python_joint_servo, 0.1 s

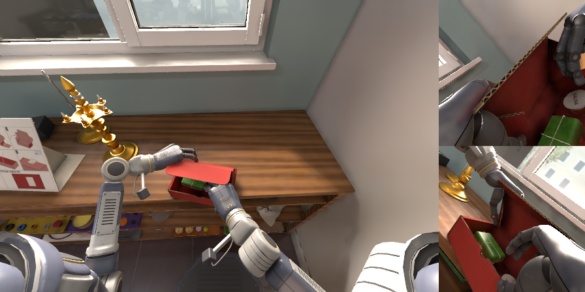R joints -40 -25 -13 127 142 41 -145, 331 23 97, 45 24 -86, 76 40 51, 41, tips 15 19 124, 24 75 125, 6 75 125, -10 40 66, -21 39 60. L joints 78 16 -70 106 75 -72 -59, 450 115 118, 30 -44 -85, -44 72 -53, 41, tips 14 -18 124, 23 -75 126, 6 -72 125, -10 -41 63, -22 -40 57. Torso joints 595. Base. Head 0 50. Camera 108 0 632, 64 0 -77, 0 -100 0
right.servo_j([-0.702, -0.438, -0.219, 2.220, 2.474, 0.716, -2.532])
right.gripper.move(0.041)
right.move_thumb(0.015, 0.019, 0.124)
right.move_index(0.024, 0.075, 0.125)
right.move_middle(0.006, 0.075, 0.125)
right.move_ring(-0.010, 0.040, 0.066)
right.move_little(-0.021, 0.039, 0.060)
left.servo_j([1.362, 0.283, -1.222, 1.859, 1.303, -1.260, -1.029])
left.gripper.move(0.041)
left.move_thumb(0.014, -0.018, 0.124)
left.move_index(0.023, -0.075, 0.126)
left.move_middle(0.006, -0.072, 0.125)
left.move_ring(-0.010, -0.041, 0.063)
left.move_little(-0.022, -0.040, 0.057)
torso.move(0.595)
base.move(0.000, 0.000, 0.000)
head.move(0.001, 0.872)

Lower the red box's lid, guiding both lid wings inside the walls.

right.servo_j([-0.695, -0.409, -0.216, 2.156, 2.471, 0.697, -2.515])
right.move_ring(-0.010, 0.040, 0.065)
right.move_little(-0.022, 0.039, 0.059)
left.servo_j([1.363, 0.279, -1.220, 1.849, 1.314, -1.258, -1.042])
left.gripper.move(0.029)
left.move_thumb(0.015, -0.025, 0.123)
left.move_index(0.023, -0.072, 0.125)
left.move_middle(0.006, -0.069, 0.124)
left.move_ring(-0.010, -0.041, 0.060)
left.move_little(-0.021, -0.040, 0.055)
